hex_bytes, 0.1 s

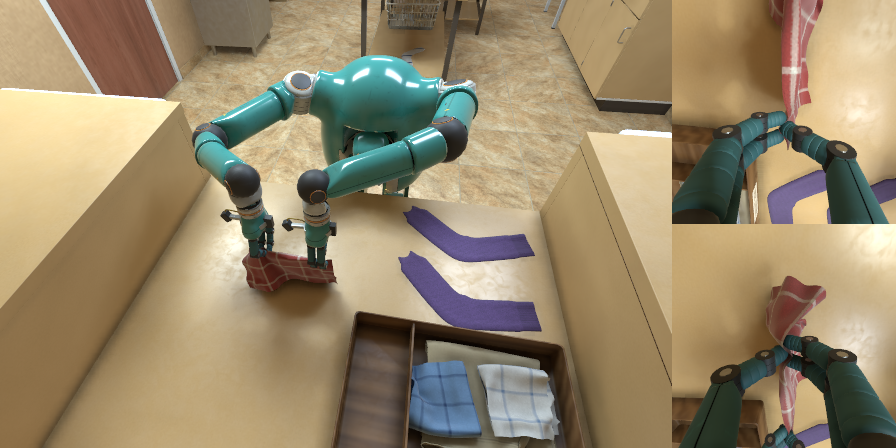R -223 731 526, -1 100 -7, 18 7 98, 0, tips 0 -4 142, 12 7 144, -12 7 144. L -72 730 494, -2 100 -9, 19 9 98, 0, tips 0 4 142, 12 -6 144, -12 -6 144. Base. Camera 878, -4 77 64, 100 5 0

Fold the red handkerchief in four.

7FC7FE7978258057F3FFF8008008008008008008008008008028067968127EB7F5FFF800800800800800800800800800800800800
